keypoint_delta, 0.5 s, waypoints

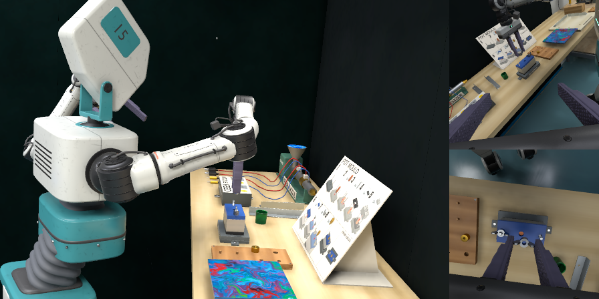R 73 436 1605, 0 100 0, -4 0 100, 40. L -311 294 1827, 77 48 -42, -57 22 -79, 128. Base. Camera 1493, 2 19 98, 100 -8 0

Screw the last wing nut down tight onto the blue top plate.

R498518540506500542497500461 L500500500500500500500500500 B500500500
